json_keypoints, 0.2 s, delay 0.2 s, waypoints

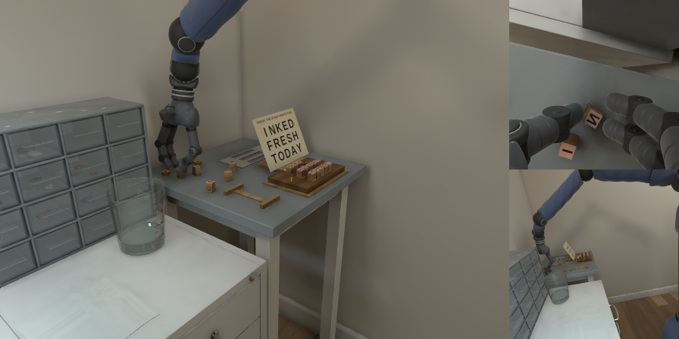R 287 -1089 49, 16 4 -99, 62 -78 7, 21, tips 0 -23 177, 15 21 178, -15 21 178. Base. Camera 445 -89 409, -34 -87 -36, -93 37 -1
{"arm": {"points": [268.1, -1093.1, 167.3, 274.5, -1072.7, 47.5, 300.0, -1104.3, 50.4], "thumb": [0.0, -22.5, 176.9], "index": [15.2, 20.7, 177.9], "middle": [-15.2, 20.7, 177.9]}, "base": [0.0, 0.0, 0.000]}

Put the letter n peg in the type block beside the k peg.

{"arm": {"points": [267.0, -1093.2, 153.1, 273.3, -1072.7, 33.2, 299.0, -1104.8, 36.2], "thumb": [0.0, -22.8, 176.9], "index": [15.2, 21.0, 177.8], "middle": [-15.2, 21.0, 177.8]}, "base": [0.0, 0.0, 0.001]}
